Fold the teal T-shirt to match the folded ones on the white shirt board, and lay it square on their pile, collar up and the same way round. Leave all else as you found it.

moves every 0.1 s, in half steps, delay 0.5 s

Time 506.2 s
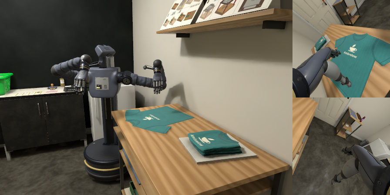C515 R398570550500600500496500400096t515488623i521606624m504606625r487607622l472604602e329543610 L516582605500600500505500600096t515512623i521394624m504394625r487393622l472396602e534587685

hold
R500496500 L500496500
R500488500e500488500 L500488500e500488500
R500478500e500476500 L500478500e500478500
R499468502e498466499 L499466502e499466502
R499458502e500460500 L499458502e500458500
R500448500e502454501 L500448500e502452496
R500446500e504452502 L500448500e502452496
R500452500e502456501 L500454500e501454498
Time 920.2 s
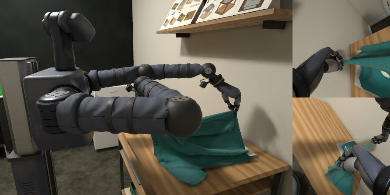C515 R510585449502600501568498573000t514543625i522551626m501550625r487547622l473549609e518539353 L601575470524595520425505566000t517446622i521433626m505461621r487451622l472449609e497533497

R490526528 L493524527
R492528529 L493526525
R491530526 L491528525
R491532525 L492530523
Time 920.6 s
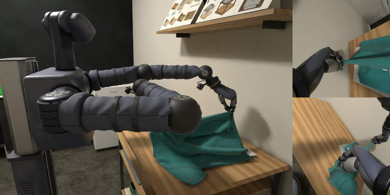C515 R509589454502600501568498573000t514543625i522551626m501550625r487547622l473549609e520542360 L599579475524595520425505566000t517446622i521433626m505461621r487451622l472449609e495535505

R492532523 L494530524
R495532522 L493528521
R496530520e499516522 L494530519
R495532517e499512522 L495528517
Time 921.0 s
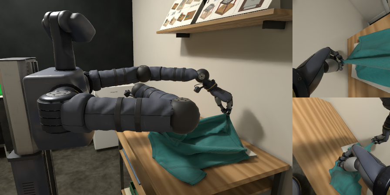C515 R507595460502600501568498573000t514543625i522551626m501551625r487547622l473549609e521546367 L598584481524595520425505566000t517446622i521433626m505461621r487451622l472449609e494537511

R495530515 L495528517e495506511
R498530514 L495528515e493506510
R497528512 L496524514
R496530509 L495528511
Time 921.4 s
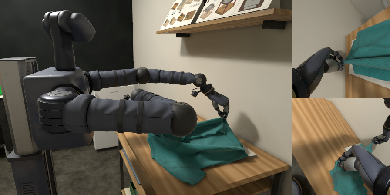C515 R505602465502600501568498573000t514543625i522551626m501551625r487547622l473549609e521550373 L596591486524595520425505566000t517446622i521433626m505461621r487451622l472449609e492541515

R498526510 L497524512
R499524508 L496522509
R499524508 L497520507
R499522506 L498518506
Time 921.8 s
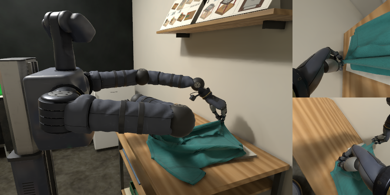C515 R505608469502600501568498573000t514543625i522551626m501551625r487547622l473549609e520553376 L595597489524595520425505566000t517446622i521433626m505461621r487451622l472449609e491543517

R498518504 L498516506
R499510502 L498510504
hold
hold
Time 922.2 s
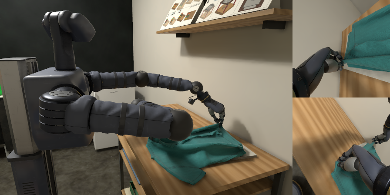C515 R504614470502600501568498573000t514543625i522551626m501551625r487547622l473549609e520557378 L595602491524595520425505566000t517446622i521433626m505461621r487451622l472449609e491546518

hold
hold
hold
hold
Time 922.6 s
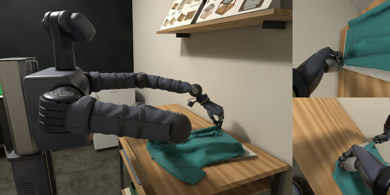C515 R504617471502600501568498573000t514543625i522551626m501551625r487547622l473549609e519559379 L594605492524595520425505566000t517446622i521433626m505461621r487451622l472449609e490547519

R501508498t506538478i496477488m503490494r500501500l499501500 L500506500t503473483i499523492m500502499r500499500l500499500
R502514496t504522489i498489495m503497497r500507500l499505500 L500510500t501489493i500516495m500492502r500493500l499494501
Rt502498498i499505499m502508499r499517502l499512501 L500508500t499514501i500505499m499478506r500487500l500488501
R501504498t501485500i499513500m501512500r500517500l500514500 Lt499521502i500500499m499476504r500483501l500486500
Rt502483500i499514499m501513500 L500500500t498526503i500499500m499481504r501489500
Rt501485501i499511500m501510501l501506499 Lt498521502m500490500r500494499l501493499
Rt500495500i500504499m501504500l500505500 Lt499509501r500498499
Ri500499500l500504500 Lt500502500m500497500
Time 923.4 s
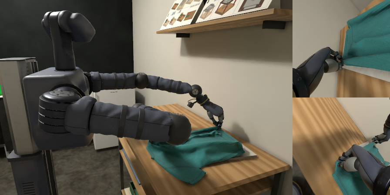C515 R505619471502600501568498573000t514543624i522552626m502552625r487551622l472552609e519560378 L594606492524595520425505566000t517447622i521434626m505458621r487448622l471446610e491548518

Rt500502500m500499500 Lt500499500l500499500
Rt500503500i500501500r500498500l500498500 Lt500499500
Rt500508499i500499500m500498500r500497500l500496500 Lt500499500
Rt501513497i500496499m500497499r500497500
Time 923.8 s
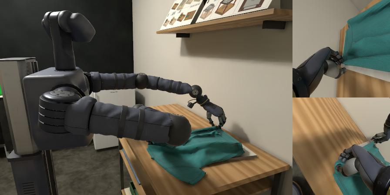C515 R505619471502600501568498573025t515527624i521567625m504566625r487565622l472565609e519560378 L594606492524595520425505566023t515473624i521434625m504436625r487434621l472433609e491548518

Rt501512497i500495499r500497500
Rt500505498l500498500
Rt500498501i500500501r500498500
R500494500t499495502i500502501 L500494500
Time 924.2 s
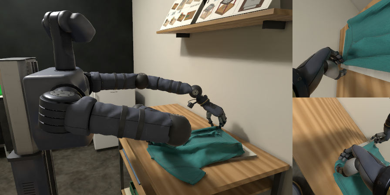C515 R505619471502600501568498573022t515529624i521566625m504566625r487565622l472567609e519560378 L594606492524595520425505566024t515473624i521434625m504434625r487433621l472431609e491548518

R500486500t500495502m500500501r500499500l501499500 L498488499
R500478500r500498500l501498500 L498478499
R498472499t500498501 L497474501
R500470500t499493501i500502500m500502500r500506500l500506500 L497472501
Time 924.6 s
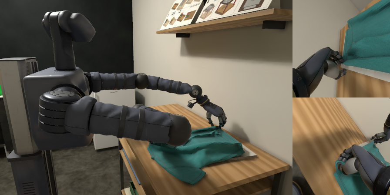C515 R505619471502600501568498573008t516540622i521562624m504563624r487561622l472563609e519560378 L594606492524595520425505566024t515473624i521434625m504434625r487433621l472431609e491548518

R500470500 L496472498
R500472500 L498472499
R500476500t500498500e502478505 L498476499
R500484500 L498486499e500486500
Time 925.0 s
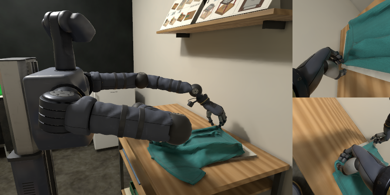C515 R505616471502600501568498573013t516535623i521563625m504563625r487559622l473561609e519558378 L594603492524595520425505566024t515473624i521434625m504434625r487433621l472431609e490546519

hold
L500498500
hold
hold
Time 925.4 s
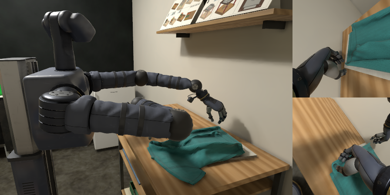C515 R505609471502600501568498573021t515529624i521565625m504565625r487566622l473568609e520554378 L594597492524595520425505566024t515473624i521434625m504434625r487433621l472431609e490543520

R502494494 L496494500500498500500
R505484485501502498500 L489484500498496499500
R509474475 L482474501496494498500
R510468472501502498500 L478470501496494500500
R514466469500502496500 L476470500494494499500
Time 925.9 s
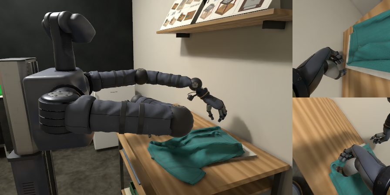C515 R505608471502600501568498573022t515529624i521565625m504565625r487566622l473568609e520553378 L594596492524595520425505566024t515473624i521434625m504434625r487433621l472431609e490542520

R516464468500502496500 L473468501494492499500
R520464465502502496500 L469468502494490498500
R523462462502504496500 L466466498494490498500
R524460460501504494500 L464466497494490499500
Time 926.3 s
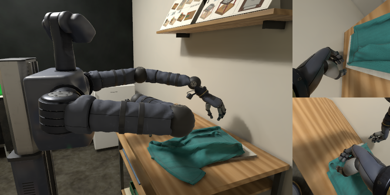C515 R506604467503600501569497572022t515529624i521565625m504565625r487566622l473568609e521550373 L591593492524595519423506564024t515473624i521434625m504434625r487433621l472431609e487538525

R526458459501502494500e493468451 L461466499494490499500e471462527
R532460457500502496500 L458470501494490499500
R532460457502504496500 L454474500494490499500
R534462456502504494500 L453478497494490499500
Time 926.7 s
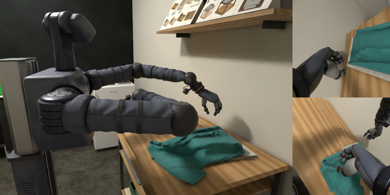C515 R510597460506600502570494571022t515529624i521565625m504565625r487566622l473568609e520546364 L585586492524596516419510558024t515473624i521434625m504434625r487433621l472431609e482531532

R538464458501504494500 L451480496494490499500
R540466458501504494500 L448482495494490499500
R542468459502504494500 L446484494494490498500
R542470457502504494500e478486451 L447486492494490498500e466482522
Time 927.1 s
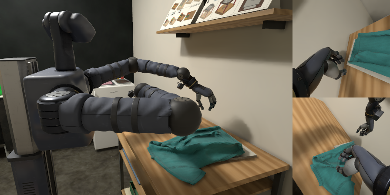C515 R517588451510599502571491570022t515529624i521565625m504565625r487566622l473568609e518540353 L576579492524596514415514552024t515473624i521434625m504434625r487433621l472431609e475524538

R546472459502504494500e478486456 L446486490496490500500e468482519
R547474462502504494500 L445486487496492500500e471488518
R549474462502504494500 L445490487496492500500e472496519
R550476465501504494500 L446490488494492499500e473494517
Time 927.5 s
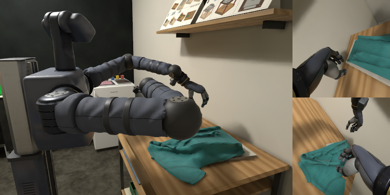C515 R525580442514599503573487567022t515529624i521565625m504565625r487566622l473568609e514538342 L566575491524596511412517544024t515473624i521434625m504434625r487433621l472431609e467521544

R548480469500504496500 L447492486496492500500
R546482470502504496500 L449494487496492500500
R546484470502504496500 L452496486496492500500
R543486475502502496500 L454496486496494498500
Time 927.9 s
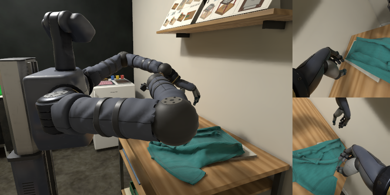C515 R536574433519598505574482565022t515529624i521565625m504565625r487566622l473568609e510535333 L552572488525596509409520537024t515473624i521434625m504434625r487433621l472431609e461518548

R540488478502502496500 L457498488498494499500
R537490481502502496500 L462500488497494501500
R532492481502502496500 L467498490497496501500
R523496488 L477498492498498499500
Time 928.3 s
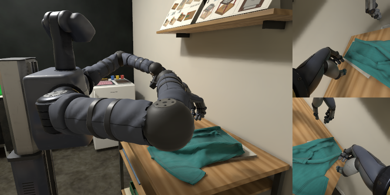C515 R545570427522597505575480563022t515529624i521565625m504565625r487566622l473568609e507535328 L543570486525597507407522531024t515473624i521434625m504434625r487433621l472431609e456518551

R511498496501502498500
hold
hold
R498502499t500499500i500501500m500501500r500501500l500501500 Lt500501500i500499500m500499500r500499500l500499500
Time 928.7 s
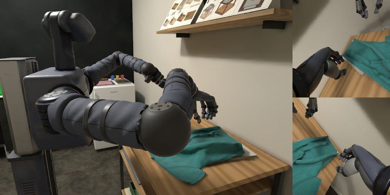C515 R554568422524597506576478561022t515529624i521565625m504565625r487566622l473568609e505536325 L534570483525597506406523526024t515473624i521434625m504434625r487433621l472431609e453518553

R496506494499498502500t500497500i500503500m500503500r500503500l500503500 L512500497502502501500t500507500i500493500m500493500r500493500l500493500e508492492
R494512489 L527500494502506501500e516492487
R493516486499498502500 L538500493502508501500e522494485
R491518485498498504500 L543502492502508501500e525496483
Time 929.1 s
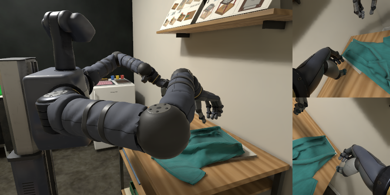C515 R556567421525597506576476560022t515529624i521565625m504565625r487566622l473568609e505536325 L532570482526596506406523526024t515473624i521434625m504434625r487433621l472431609e452519553

R490520487498498504500 L544504489504510500500
R489520484498498504500 L548504486504512500500
R490524483498498506500 L550504485504512500500
R490528483498498506500 L554504482503512499500
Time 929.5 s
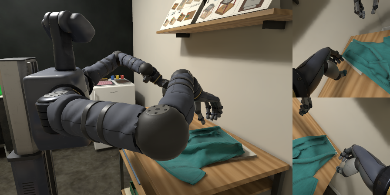C515 R555569420524597506576477561027t515526624i521568625m504568625r487568622l472570609e504537323 L536570482525597506407523528036t515479624i521428625m504427625r487427621l472425609e455517551

R490530483499498506500 L557506479503514499500
R490530483499498506500e487504484 L557508479504514500500e542498464
R489532484498498506500 L556510476504514500500
R489532484498496504500 L557510474504514500500
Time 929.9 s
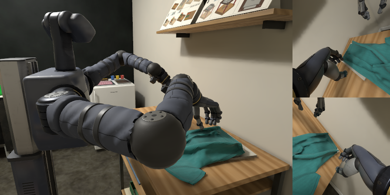C515 R553573416522598505575480563027t514526624i521568625m504568625r487569622l472570609e501539321 L546571479525597507409521536038t515480624i521427625m504427625r487426621l472425609e462517546

R491536485498496506500 L558512473504516500500
R495536487498498506500 L558510471505516498500
R496536489498498506500 L555514469504514500500
R496536489499498506500 L554516467504512500500
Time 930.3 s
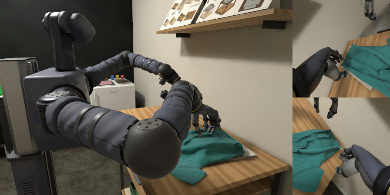C515 R551581412517599504575485564027t514526624i521568625m504568625r487569622l472570609e499540318 L559573474525596507414519547038t515480624i521427625m504427625r487426621l472425609e471517539

R495536491499498506500 L550520465504512500500
R497538492498498506500 L549524462504512500500
R499536493498498506500 L547528462504512500500e535528445
R498536495499498506500 L543530460504512500500
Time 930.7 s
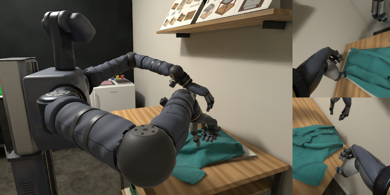C515 R549588410513599503574488566027t514526624i521568625m504568625r487569622l472570609e497543316 L570575469526596508419517556038t515480624i521427625m504427625r487426621l472425609e480521530

R496534494500498504500 L539530460504510500500
R498534495498498504500 L537532459502510501500
R498532495498498504500e500502500 L535532460502510501500
R499530497498498504500 L531532463503510499500
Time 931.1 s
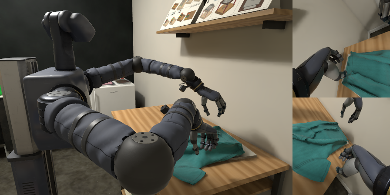C515 R548596408509600502574492567027t514526624i521568625m504568625r487569622l472570609e497546315 L581580461526596509424515564038t515480624i521427625m504427625r487426621l472425609e489527519

R499528497498500504500 L528528466503508499500
R498528499498500504500 L525528467503506499500
R500522500501498503500 L522524470503506499500
R500518500501498503500 L517520475503506499500
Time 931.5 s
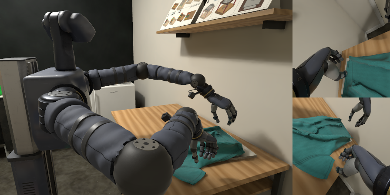C515 R547604406505600501573496569027t514526624i521568625m504568625r487569622l472570609e496548315 L591587451525596509430512571038t515480624i521427625m504427625r487426621l472425609e495536506

R500510500 L510512487
R499502502 L502504494
L499498502500500500500
hold
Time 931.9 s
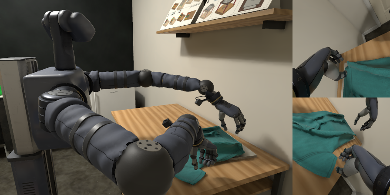C515 R547610406502600501572498569027t514526624i521568625m504568625r487569622l472570609e497549316 L596593444526596509435511575038t515480624i521427625m504427625r487426621l472425609e498543492

hold
L501500498
hold
R500502500
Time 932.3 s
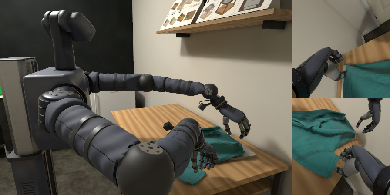C515 R547611406501600501572498569027t514526624i521568625m504568625r487569622l472570609e497550316 L597595442526596510436510576038t515480624i521427625m504427625r487426621l472425609e498545488

R499504502 L500504500502500501500
R497508501 L500506500504498500500
R497510501500502500500 L500510500504498500500
R497512501 L501510503504498500500
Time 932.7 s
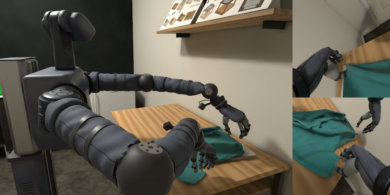C515 R547611406501600501572498569027t514526624i521568625m504568625r487569622l472570609e497550316 L597595442526596510436510576038t515480624i521427625m504427625r487426621l472425609e498545488

R497514503 L502514501506498501500
R499516502 L502516501506498501500
R499516502500502500500 L501520498506498501500
R497516501 L500520500507498499500
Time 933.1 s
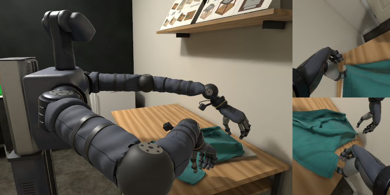C515 R547612406501600501572498569027t514526624i521568625m504568625r487569622l472570609e497551316 L597596442526596512435508576038t515480624i521427625m504427625r487426621l472425609e498545487

R497516501 L500520500
R500516500 L500520500
R500516500 L500522500
R500514500 L500520500
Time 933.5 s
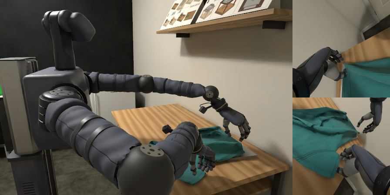C515 R547615407502600501573498569027t514526624i521568625m504568625r487569622l472570609e497552317 L598599442525595516434505575038t515480624i521427625m504427625r487426621l472425609e498547483

R500512500 L500518500
R500508500 L498512499
hold
hold
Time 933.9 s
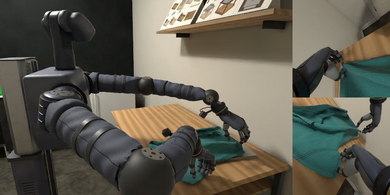C515 R547619407501600501573498568027t514526624i521568625m504568625r487569622l472570609e498554317 L598604442526595518434504575038t515480624i521427625m504427625r487426621l472425609e498549482

hold
R500500500
R500502500
hold
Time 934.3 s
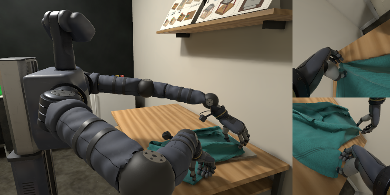C515 R547621407501600501573498568027t514526624i521568625m504568625r487569622l472570609e498555317 L598607442526595518434504575038t515480624i521427625m504427625r487426621l472425609e498551482

hold
hold
R500502500
hold
R500502500
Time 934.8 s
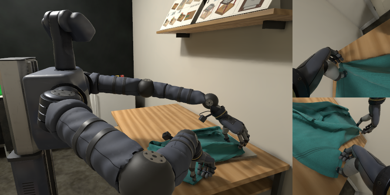C515 R547622407501600501573498568028t514526624i521568625m504568625r487569622l472570609e498555317 L598607442526595518434504575038t515480624i521427625m504427625r487426621l472425609e498551482

Rt501500500
hold
hold
R499504502
hold
R498504499
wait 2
L502502501506498502500
R500504500t501500501m500499500 L502504501510498502500
L501506498510498502500
L500504500510496502500
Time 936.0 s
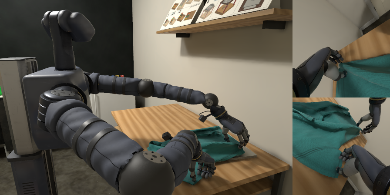C515 R547622407502600501573498568027t515526624i521568625m504568625r487569622l472570609e498555317 L598607442526595518434504575038t515480624i521427625m504427625r487426621l472425609e498551482

hold
R500504500 L500500500
Rt501499500m500501500
hold
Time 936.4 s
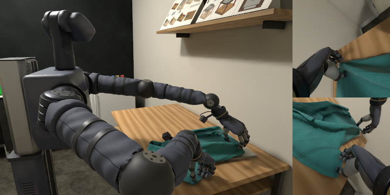C515 R547622407501600501573498568027t515526625i521568625m504568625r487569622l472570609e498555317 L598608443524594524433499574038t515480624i521427625m504427625r487426621l472425609e498551477

Rt501505500i500497500m500496500r500495500l500496500 Lt500495500i500504500m500505500r500504500l500504500
Rt500506500i500496500r500494500l500495500 Li500505500r500505500l500505500
Ri500496500m500495500r500494500l500495500 Lt500495500i500505500m500505500l500505500
Rt500506499i500496500m500495500r500494500l500495500 Lt500496500i500505500m500505500r500505500l500505500
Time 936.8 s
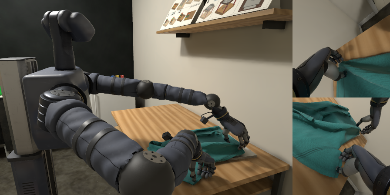C515 R547622407501600501573499568027t515526625i521568625m504568625r487569622l472570609e498555317 L598608443523594526432497573038t515480624i521427625m504427625r487426621l472425609e497551474

Rt500506499i500496500m500495500r500494500l500495500 Lt500496500i500505500m500505500r500505500l500505500
Rt500505500i500495500m500495500r500494500l500495500 Lt500496500i500505500m500505500r500505500l500505500
Rt500504500i500495500m500495500r500494500l500494500 Lt500496500i500505500m500506500r500505500l500505500
Rt500504500i500495500m500495500r500494500l500494500 Lt500496500i500505500m500506500r500505500l500505500
Rt500505500i500495500m500495500r500494499l500494500 Lt500496500i500505500m500506500r500505500l500505500
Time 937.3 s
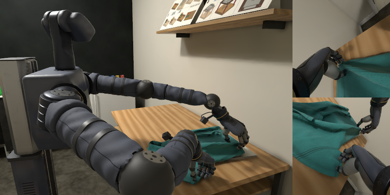C515 R547622407501600501573499568018t515531625i521564625m504563625r487563622l472565609e498555317 L598608443523594526432497573028t515475624i521432625m504432625r487431621l472430609e497551474

Rt500505500i500495500m500495500r500494499l500494500 Lt500495500i500505500m500506500r500505500l500505500
Rt500505500i500494500m500495500r500495500l500494500 Lt500495500i500505500m500506500r500505500l500505500
Rt500507500i500494500m500495500l501495500 Lt500495500i500506500m500506500r500505500l501505500
Rt500508499i500493499m500494500 Lt500495500i500506500m500506500r500505500l501505500
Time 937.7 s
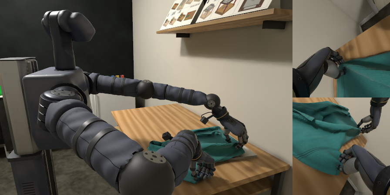C515 R547622407501600501573498568007t515536624i521559625m504557625r487555622l472558609e498555317 L598608443523594526432497573016t515470624i521438625m504439626r487437621l472436609e497551474

Rt501510497m500497499 Lt500494499i500506499m500506499r500505500l500505500
Rt503527489i498485494m501492496 Lt500494499i500507498m500505499r500505500l500505500
Rt505541479i497478490m501488493 Lt500493499r500505500l500505500
Rt506546475i497475488m501487493 Lt502483494i498509497m501505497r500504500
